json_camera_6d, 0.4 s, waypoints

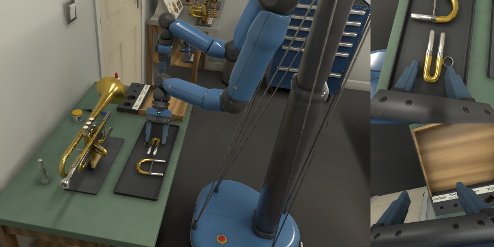R -95 -262 1549, -7 82 57, -20 55 -81, 94. L -117 63 1295, -14 99 5, -99 -15 8, 54. Base. Camera 826, 7 -82 -57
{"right": {"position": [-0.095, -0.262, 1.549], "rotation": [0.977, 0.172, -0.124, -0.200, 0.553, -0.809], "gripper": 0.094}, "left": {"position": [-0.117, 0.063, 1.295], "rotation": [-0.083, 0.040, -0.996, -0.986, -0.145, 0.077], "gripper": 0.054}, "base": [0.000, 0.000, 0.000]}

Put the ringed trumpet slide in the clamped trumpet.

{"right": {"position": [-0.096, -0.262, 1.549], "rotation": [0.977, 0.172, -0.124, -0.200, 0.553, -0.809], "gripper": 0.094}, "left": {"position": [-0.117, 0.063, 1.295], "rotation": [-0.084, 0.041, -0.996, -0.986, -0.145, 0.077], "gripper": 0.000}, "base": [0.000, 0.000, 0.000]}
